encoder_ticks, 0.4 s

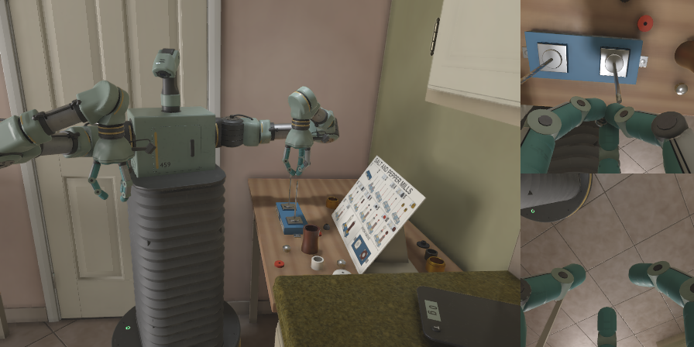R joints 101 48 -67 126 -120 143 -116, 356 -215 234, -1 0 -100, 82 -58 -1, 43, tips 0 -30 146, 26 15 146, -26 15 147. L joints 86 77 -50 133 -132 157 9, 288 366 210, 0 1 -100, 97 26 0, 4, tips 0 6 145, 10 -4 146, -12 -5 146. Torso joints 299. Base. Camera 1303 -266 605, -85 41 -33, 42 90 4
3192,2590,1291,3479,679,3670,725,43,0,-30,146,26,15,146,-26,15,147,3027,2925,1475,3566,542,3833,2149,4,0,6,145,10,-4,146,-12,-5,146,299,0,0,2048

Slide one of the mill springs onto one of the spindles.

3193,2591,1292,3479,680,3671,724,44,0,-30,146,26,15,147,-26,15,147,3037,2897,1446,3560,560,3792,2203,0,0,1,143,-3,0,140,1,-1,140,298,0,0,2048
